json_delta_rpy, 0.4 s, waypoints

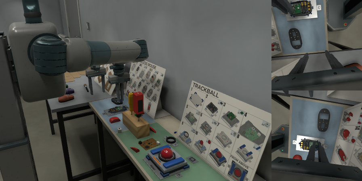R 501 239 66, 0 0 -100, 100 0 0, 12. L 410 428 72, 0 0 -100, -100 -4 0, 76. Base. Camera -13 -1050 656, 41 84 -36, 89 -45 -3

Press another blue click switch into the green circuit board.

{"right": {"position": {"x": -0.2, "y": -0.7, "z": -29.8}, "rotation": {"roll": 0.2, "pitch": -0.1, "yaw": 0.1}, "grip": 0.05}, "left": {"position": {"x": 0.3, "y": -0.3, "z": 0.0}, "rotation": {"roll": 0.3, "pitch": 0.1, "yaw": -0.3}}, "base": {"forward": -0.1, "left": 0.4, "turn_left": 0.0}}
